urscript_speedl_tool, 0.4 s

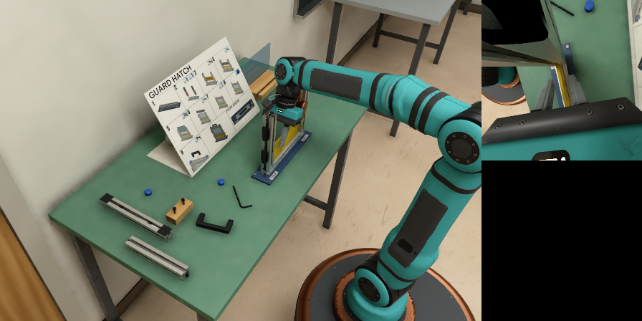R 110 873 1021, -17 95 -27, -84 0 54, 30. Camera 977, 0 68 73, 100 0 0

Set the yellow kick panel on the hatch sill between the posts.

speedl(in_tool([0.030, -0.001, -0.088, 0.00, 0.00, 0.00]), a=5)
rq_move(186)
